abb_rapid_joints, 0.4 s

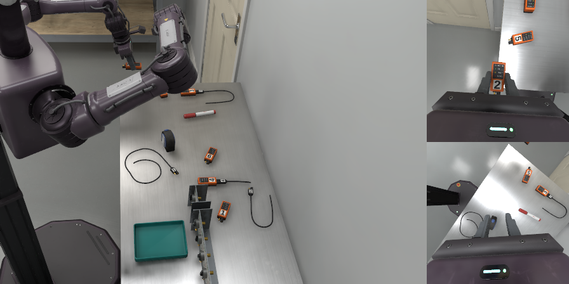R joints 119 23 -109 91 -66 35 -119, 502 -19 263, -5 27 -96, 98 21 1, 34. L joints 67 58 -67 90 -76 -12 -92, 561 294 101, 25 -14 -96, -49 -87 0, 29. Torso joints 771. Base. Camera -180 -1011 1182, 49 50 -71, 78 -62 10
T_ROB_R: MoveAbsJ [119.4,23.2,-109.4,91.4,-66.0,34.9,-118.5], vmax, fine, tool0;
T_ROB_R: g_MoveTo 33.9;
T_ROB_L: MoveAbsJ [67.2,57.6,-67.0,90.1,-76.4,-12.2,-92.4], vmax, fine, tool0;
T_ROB_L: g_MoveTo 28.8;
Set_torso [771.0];
Set_base [0.0,0.0,0.0];

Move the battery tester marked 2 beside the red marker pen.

T_ROB_R: MoveAbsJ [119.5,23.1,-109.4,91.4,-66.1,35.0,-118.5], vmax, fine, tool0;
T_ROB_L: MoveAbsJ [75.3,48.0,-77.5,91.7,-75.1,-10.0,-91.0], vmax, fine, tool0;
T_ROB_L: g_MoveTo 0.0;
Set_torso [770.2];
Set_base [0.0,-0.1,0.0];
